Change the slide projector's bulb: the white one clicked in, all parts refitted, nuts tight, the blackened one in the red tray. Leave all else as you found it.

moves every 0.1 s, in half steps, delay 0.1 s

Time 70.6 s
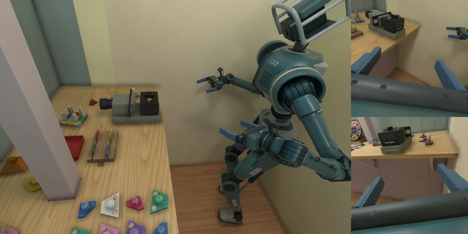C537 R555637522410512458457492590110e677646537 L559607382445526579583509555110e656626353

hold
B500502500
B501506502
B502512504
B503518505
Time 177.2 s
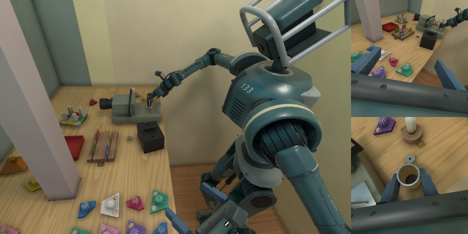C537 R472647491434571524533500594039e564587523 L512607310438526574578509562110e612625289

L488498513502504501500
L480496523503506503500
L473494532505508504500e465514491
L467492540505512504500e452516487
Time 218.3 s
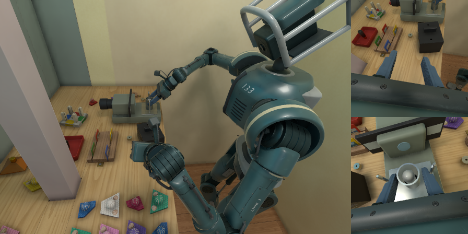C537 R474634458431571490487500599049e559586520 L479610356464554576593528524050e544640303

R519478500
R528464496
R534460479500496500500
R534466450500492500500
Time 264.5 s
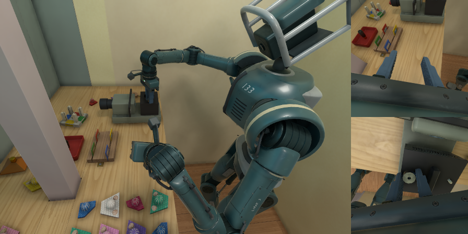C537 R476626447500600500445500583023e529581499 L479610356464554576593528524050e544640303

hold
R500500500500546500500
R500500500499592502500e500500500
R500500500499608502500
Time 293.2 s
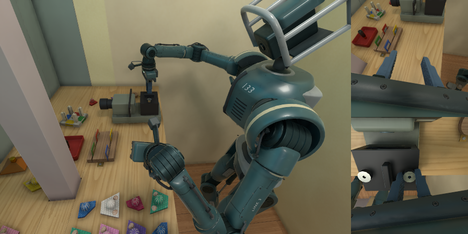C537 R473625468500600501464499593023e536578506 L479610356464554576593528524050e544640303

R500502500499592502500
R500502500499608502500
R500502500499610502500e500502500
R500502500499610504500
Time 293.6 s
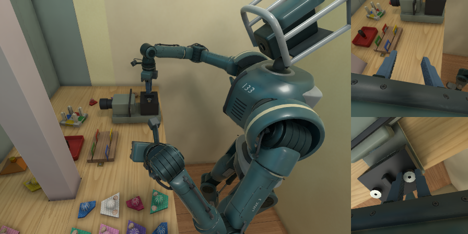C537 R473625468501600501537499593023e536579506 L479610356464554576593528524050e544640303

R500502500499610504500
R500502500499610502500e500500500
R500502500499610502500
R500502500499610504500
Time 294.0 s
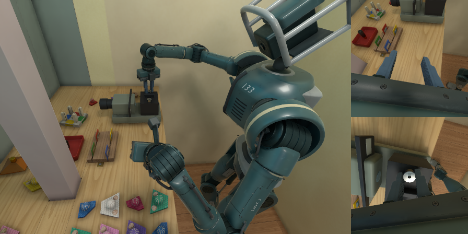C537 R473625468501600501593499536023e536579506 L479610356464554576593528524050e544640303

R500502500499610504500e503500503
R500502500499610504500
R500502500499612504500
R500502500499612504500
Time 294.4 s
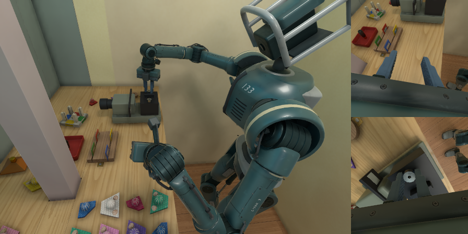C537 R473625468501600501589500455023e536580506 L479610356464554576593528524050e544640303

R502502501499610504500
R502502501499610504500e503500503
R502502501501610503500
R502502501501610503500
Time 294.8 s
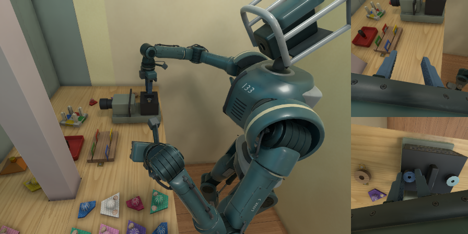C537 R473625468501600500527500404023e536580506 L479610356464554576593528524050e544640303

R502502501501610503500
R502502501501610503500e500502500
R502502501501610503500
R502502501501610503500
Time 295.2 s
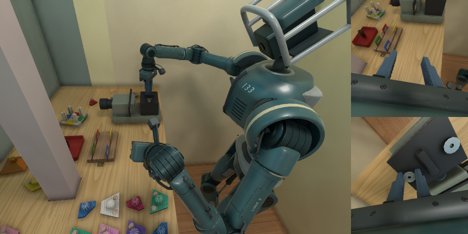C537 R473625468500600500448500415023e536581506 L479610356464554576593528524050e544640303

R502502501499610502500e500504500
R502502501499610502500
R501502498499610502500
R501502498499612504500e500504500
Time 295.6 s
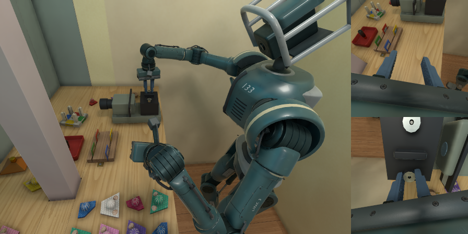C537 R473625469501600501402501481022e536583505 L479610356464554576593528524050e544640303

R501502498499612504500
R500502500499610504500
R500502500499602504511e503500503
R500502500499566502500
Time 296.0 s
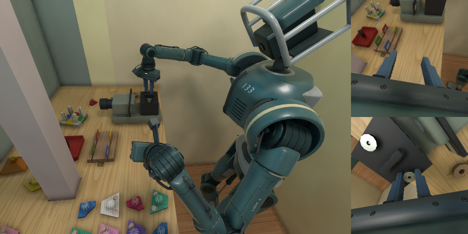C537 R473625469501600500419500558025e536583506 L479610356464554576593528524050e544640303

R500502500499518502500
R501500498500460500500
R500498500500414500500
R500498500500394500500
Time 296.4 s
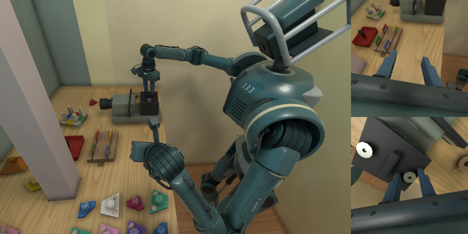C537 R473625468500600500408500539033e536583506 L479610356464554576593528524050e544640303

R500500500501390498500
R500500500501388498500e498494499
R500500500501390498500
R500500500501390498500
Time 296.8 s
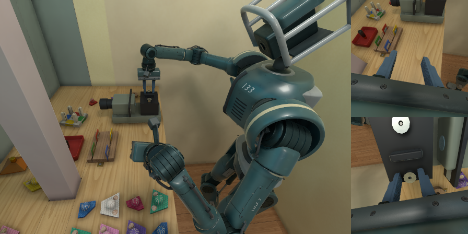C537 R473625468500600500409500459033e536582506 L479610356464554576593528524050e544640303

R500500500501390498500
R500500500501390498500e503494503
R500500500501390498500
R500500500501390498500
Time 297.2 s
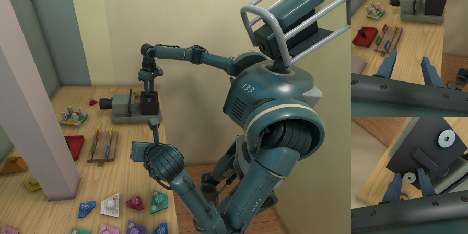C537 R473625468500600500469500405033e536581506 L479610356464554576593528524050e544640303

R500500500501390498500
R499500502501390498500e498494499
R499500502501388498500
R500500500501388498500
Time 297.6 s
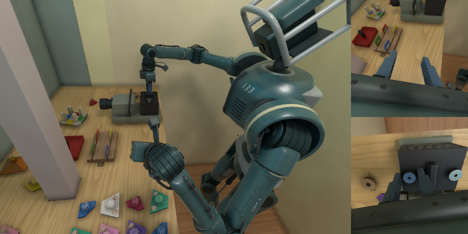C537 R473625469500600500549500413033e536581506 L479610356464554576593528524050e544640303

R501500498501390498500e498492499
R500500500501390498500
R500500500501390498500
R500500500501390498500
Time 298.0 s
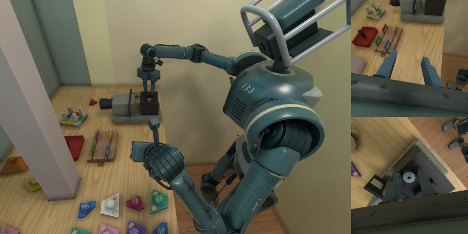C537 R473625468500600500597500477033e536580506 L479610356464554576593528524050e544640303

R500500500501390498500
R500500500501390498500e500496500
R500500500501390498500
R500500500501390498500
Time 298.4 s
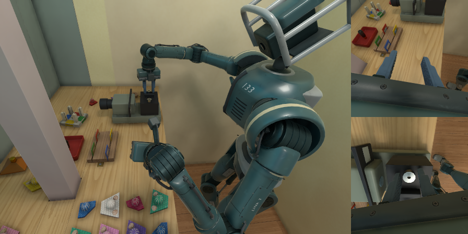C537 R473625468500600500583499556033e536579506 L479610356464554576593528524050e545639303

R500502500501390498500
R500500500501390498500e503494503
R500500500501390498500
R500498500501390498500
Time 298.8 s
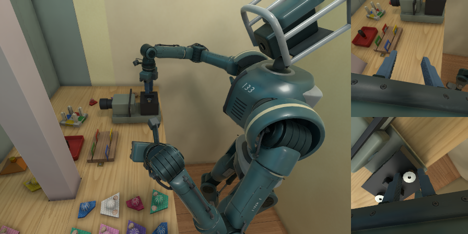C537 R473625468500600501515499599033e536579506 L479610356464554576593528524050e544640303

R500500500501396498480
R500500500500432500500
R500500500500474500500
hold
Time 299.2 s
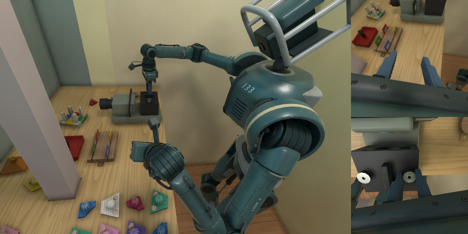C537 R473625469500600501464499593023e536579506 L479610356464554576593528524050e544640303

hold
R500500500500500500500
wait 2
R500500500500546500500e500496500
R500500500499592502500
R500500500499610502500
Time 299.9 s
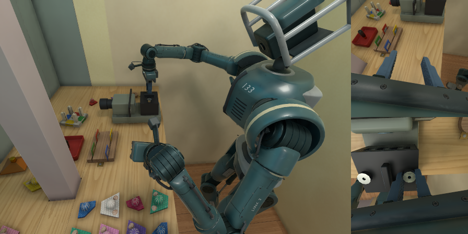C537 R473625468500600501487499599023e536579506 L479610356464554576593528524050e544640303

R500500500499610504500e498500499
R500500500499610504500
R500500500499610504500
R500500500499610502500
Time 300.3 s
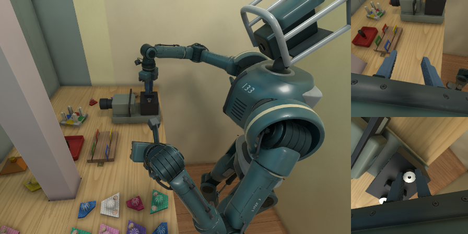C537 R473625468500600501564499577023e536580506 L479610356464554576593528524050e544640303

R499500502499610504500e503498503
R499500502499610504500
R499500502499612504500
R499500502499612504500
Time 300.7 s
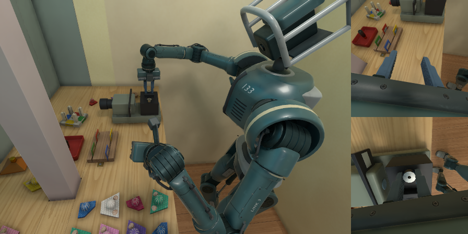C537 R473625468501600501600499506023e536580506 L479610356464554576593528524050e544640303

R501500503499610504500e503498503
R501500503501610504500
R502500501501610504500
R502500501501610504500
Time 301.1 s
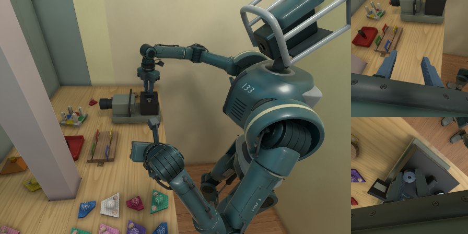C537 R473625468501600500571500430023e536580506 L479610356464554576593528524050e544640303

R502500501501610503500
R502500501501610503500e500502500
R502500501501610503500
R502500501501610503500
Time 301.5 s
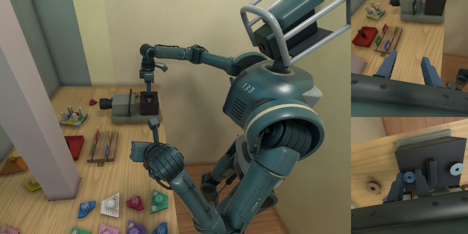C537 R473626468500600500497500400023e536581506 L479610356464554576593528524050e544640303

R502500501501610503500e500500500
R503500499501612503500
R503500499501612503500
R503500499499610504500
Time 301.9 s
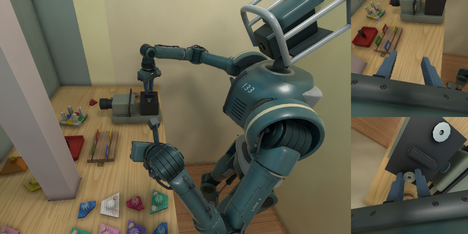C537 R473626469500600501424501435023e536582506 L479610356464554576593528524050e544640303

R503500499499610504500e503502503
R501500498499610504500
R501500498499610504500
R501500498499610504500e500502500
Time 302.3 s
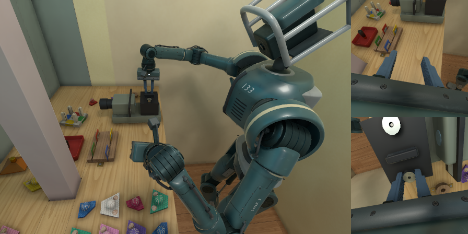C537 R473626469501600501401501512023e536583506 L479610356464554576593528524050e544640303

R501500498499602504511
R501500498499566504500
R500500500499518502500
R499500502500460500500
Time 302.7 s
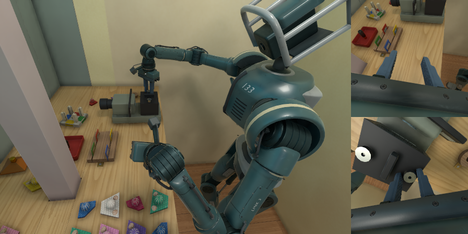C537 R473626468500600500425500566034e536583506 L479610356464554576593528524050e544640303

R500500500500414500500
R500500500500394500500e501492503
R500500500503390499500
R500500500503390499500
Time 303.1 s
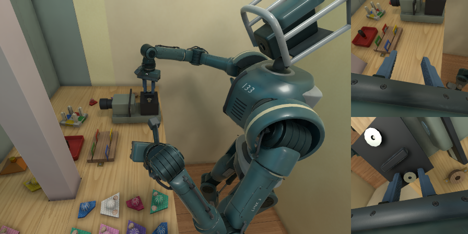C537 R473626469500600500400500509034e536582506 L479610356464554576593528524050e544640303

R500500500501390498500
R500500500501390498500
R500500500501390498500e498494499
R500500500501388496500
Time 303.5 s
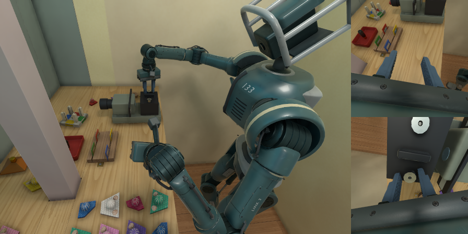C537 R473626468500600501426500433034e536582506 L479610356464554576593528524050e544640303

R499500502501388496500
R500500500501390498500
R500500500501390498500e501490503
R500500500501390498500
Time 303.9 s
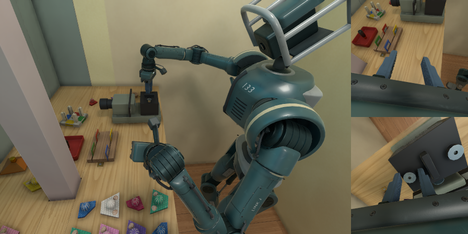C537 R473626468500600501500501400034e536581506 L479610356464554576593528524050e544640303

R500498500501390498500
R500500500501390498500
R500500500501390498500
R500500500501390498500
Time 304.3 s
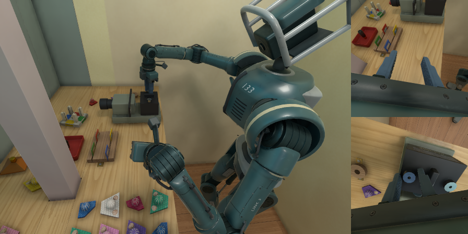C537 R473626468500600500573500432034e536581506 L479610356464554576593528524050e544640303

R500500500501390498500e498492499
R500500500501390498500
R500500500501390498500
R500502500503390499500
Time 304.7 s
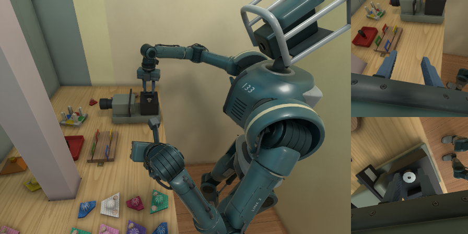C537 R473625468500600500600500508034e536580506 L479610356464554576593528524050e544640303

R500500500503390499500
R500500500501390498500e498494499
R500500500501388498500
R499500502501390498500
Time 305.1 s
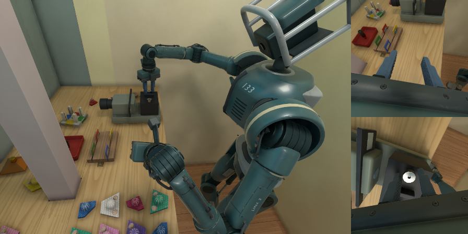C537 R473626468500600501562500579034e536579506 L479610356464554576593528524050e544640303

R500498500501390498500
R500500500501390498500e498494499
R500500500501396498479
R500500500501434498500
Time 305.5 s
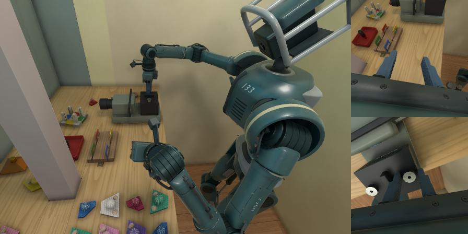C537 R473626468500600501484499599034e536579507 L479610356464554576593528524050e544640303

R500500500500474500500
R500500500500494500500
hold
hold
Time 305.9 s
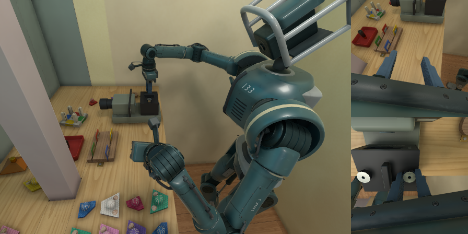C537 R473626468500600500464500593023e536579507 L479610356464554576593528524050e544640303

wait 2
R500500500500542500500
R500500500499584502500
R500500500499600502500e500500500
R500500500499602502500
